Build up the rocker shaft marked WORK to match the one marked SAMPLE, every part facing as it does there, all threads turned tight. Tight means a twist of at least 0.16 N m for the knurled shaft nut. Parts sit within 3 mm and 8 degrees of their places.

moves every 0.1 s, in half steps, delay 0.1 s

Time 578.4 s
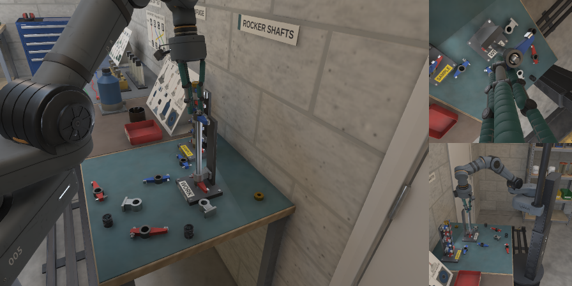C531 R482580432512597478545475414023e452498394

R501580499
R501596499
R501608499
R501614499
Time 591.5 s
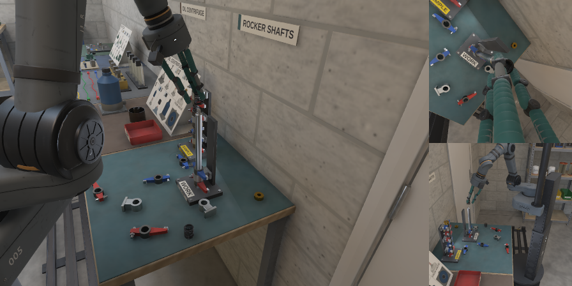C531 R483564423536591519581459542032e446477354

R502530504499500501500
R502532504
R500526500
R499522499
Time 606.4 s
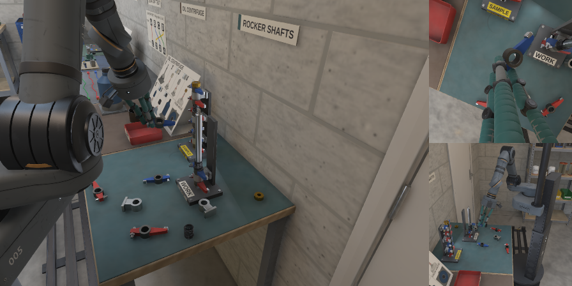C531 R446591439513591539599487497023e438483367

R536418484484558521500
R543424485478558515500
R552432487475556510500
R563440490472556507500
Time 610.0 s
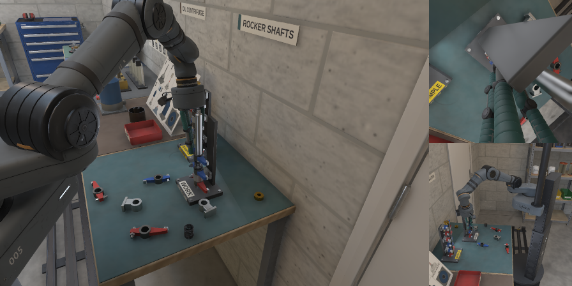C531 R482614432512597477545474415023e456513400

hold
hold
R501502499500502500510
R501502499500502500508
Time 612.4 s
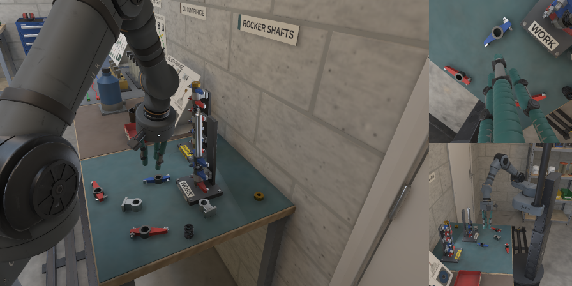C531 R450617414483595527592506539031e456499359

R464550454482440473500
R464550457479444476500
R465548458479452478500
R473538465481464483500
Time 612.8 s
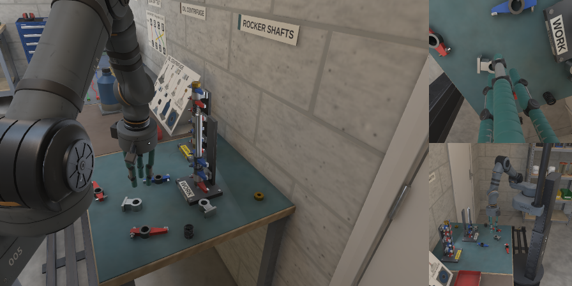C531 R443627404493599509567498574031e447501369

R479526476487476488500
R489514488494488495500
hold
hold
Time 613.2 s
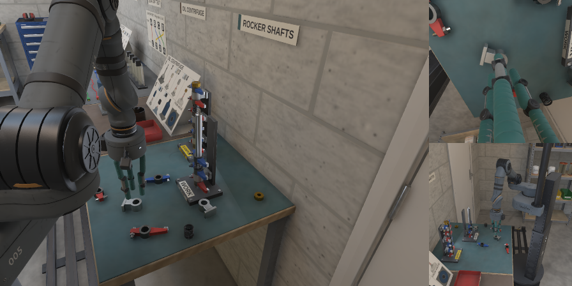C531 R439632400500600500554500584031e440503378

hold
hold
hold
R500508500500500500515
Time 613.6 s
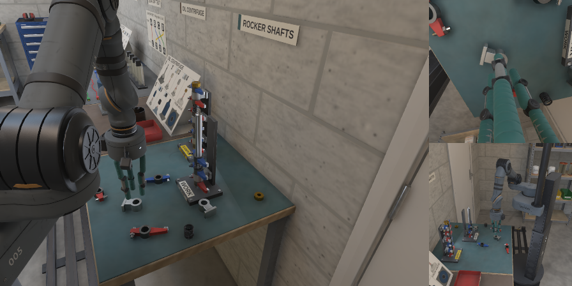C531 R439632400500600500554500584031e440503378

R500518500
R500526500
R500530500
R500534500
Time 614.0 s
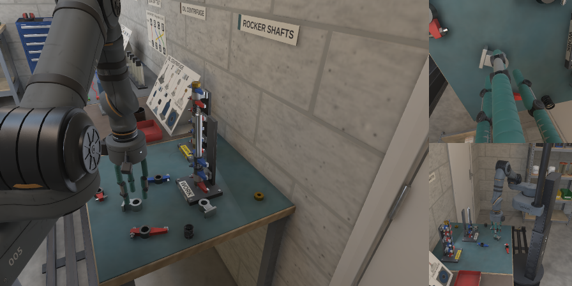C531 R439637400500600500554500584046e440506380

R500534500500498500500
R500526500
R500516500
R500508500
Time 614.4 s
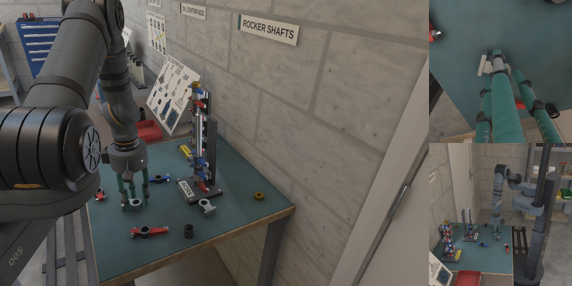C531 R439643400500600500553500585046e440512383

R500502500
hold
hold
R500500500500500500481
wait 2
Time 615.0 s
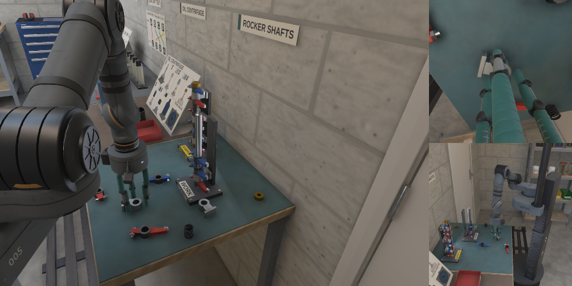C531 R439644400500600500553500585045e440513384

hold
hold
hold
R500496500500502500492
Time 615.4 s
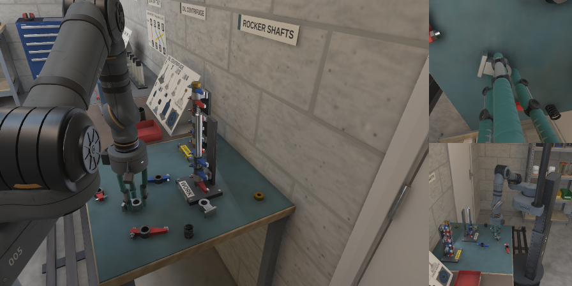C531 R439644400500600500553500585033e440513384

R500476500
R503450500501508499500
R510424504506528497500
R519410506511546497500
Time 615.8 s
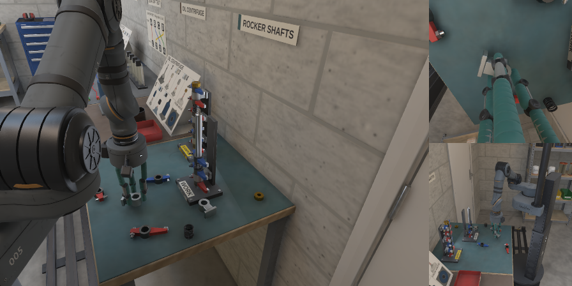C531 R439636400501600501558498581033e440508381

R525406509514558499500
R530410508516564501500
R530416511514568502500
R530420511513568504500
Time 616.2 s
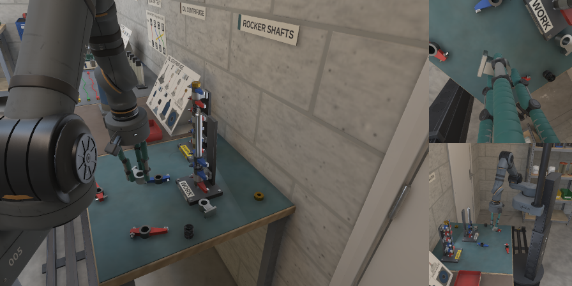C531 R445616402504599512587491548033e442493365

R529422513514568505500
R530424511513568506500
R530426511510570509500
R530426511509570511500
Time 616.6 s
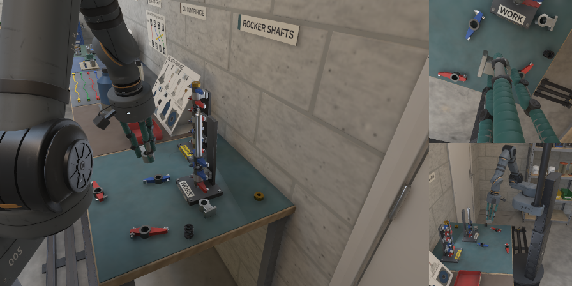C531 R452599405508598518600493496033e444485352

R529428513508568512500
R532430513504568514500
R533432514501568514500
R536432517498568514500
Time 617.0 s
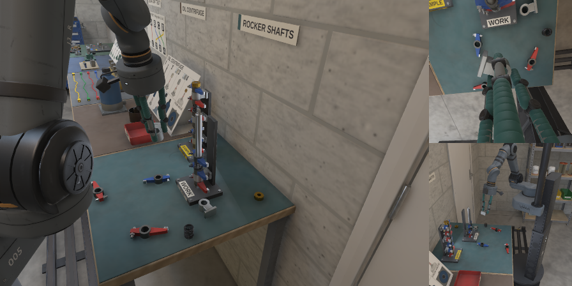C531 R459583407508598518584503446033e447480344

R539432519496568513500
R545436522494568513500
R555442528492568512500
R566454535489564512500
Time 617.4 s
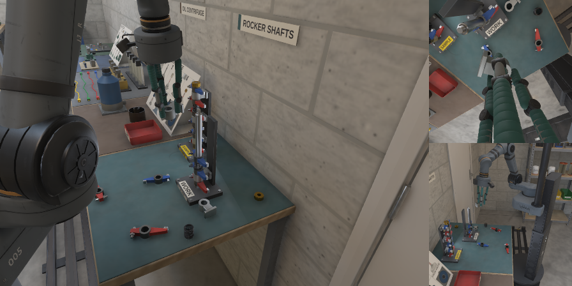C531 R468568411505599511546508411033e450479346

R573472542489560509500
R573490544489554506500
R560504535490540502500
R542510525494526500500
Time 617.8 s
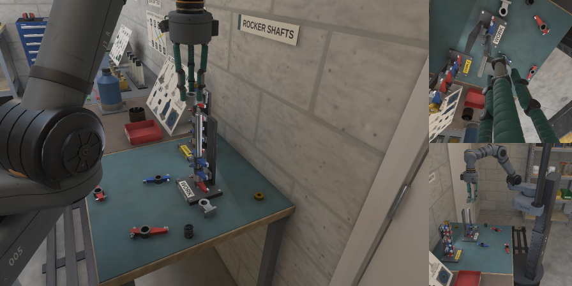C531 R483563420500600502503502400033e458485362

R522506512499512499500
R506502503
hold
hold
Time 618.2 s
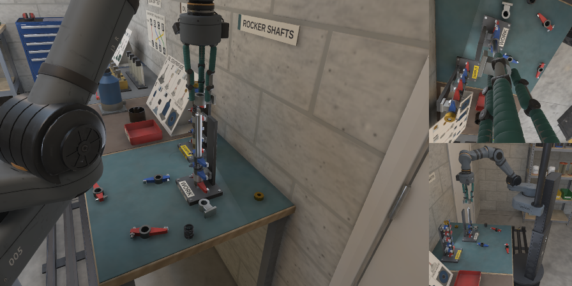C531 R487564422500600500495500400033e461489369

R496508507500496500500
R494518513500492500500
R494520513
R495518509
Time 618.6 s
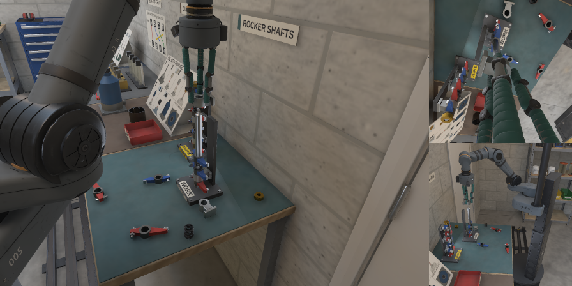C531 R486566424500600500499500400033e461490370

R497520503
R500522500
R501524499
R500524500
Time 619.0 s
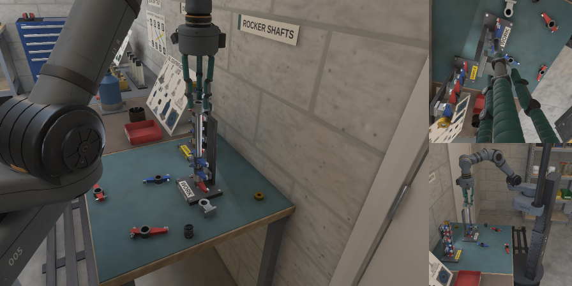C531 R486571424500600500499500400033e461491371

R500526500
R500532500
R500538500e507518501
R500546500
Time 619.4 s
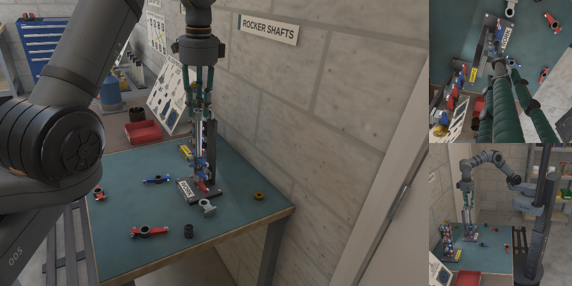C531 R485578424500600500499500400033e462493371

R501562499
R499576499
R501588499
R501590499
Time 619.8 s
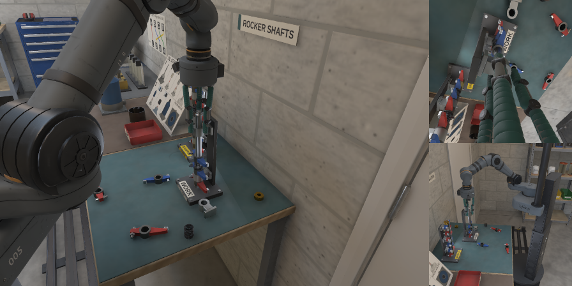C531 R485592424500600500499500400033e464498372

R501574499
R501558499
R501540499
R501524499
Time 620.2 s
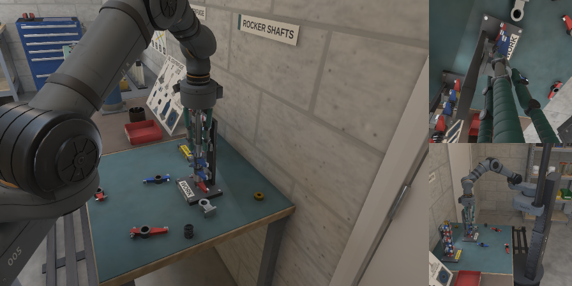C531 R485607424500600501500501400033e466505375

R501512499497502500504
hold
hold
hold
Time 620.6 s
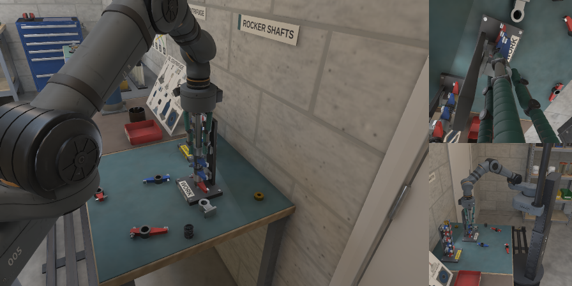C531 R485608424501600500499500400033e466507377

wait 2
R501502499500494500500
R501504499500490500500
R501504499500492500500
R501504499
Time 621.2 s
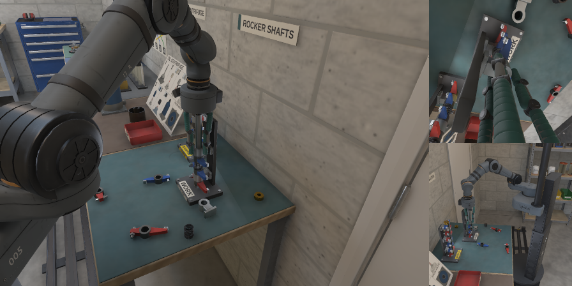C531 R486609424500600500503500400033e466507376

R500506500
R501508499
R500510500
hold
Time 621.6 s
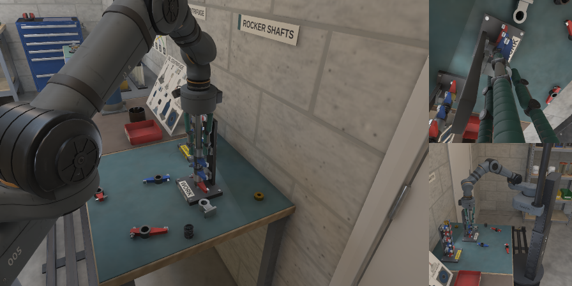C531 R486609424500600500505500400033e466507376

hold
R501502501500500500500
hold
hold
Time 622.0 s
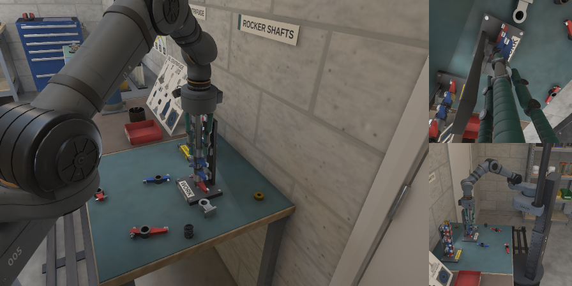C531 R486609424499600500505500400033e466507376

hold
R501500501500500500500
hold
R500500500
hold
R501500501500500500513
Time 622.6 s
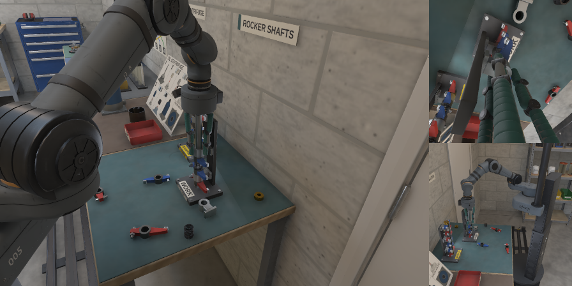C531 R486609424500600500505500400033e466507376

hold
hold
hold
R496498499
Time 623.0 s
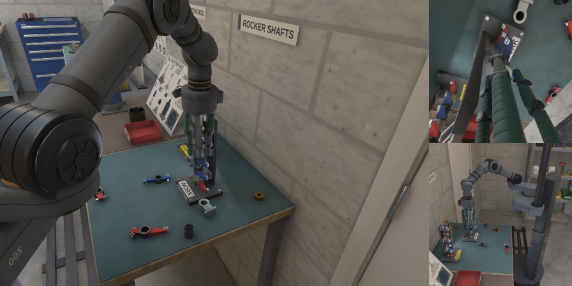C531 R486609425500600500505500400046e466507376

R487486491499500499500
R475466483500502497500
R460440472504504498500
R450430460508506497500
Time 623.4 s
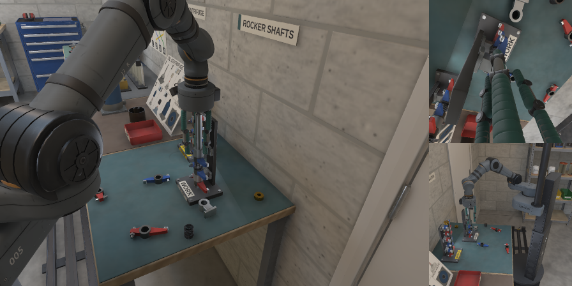C531 R483606423501600500504500400046e464504374

R442454445512512495500
R439492434517518493500
R440524427518522495500
R441544422517526496500
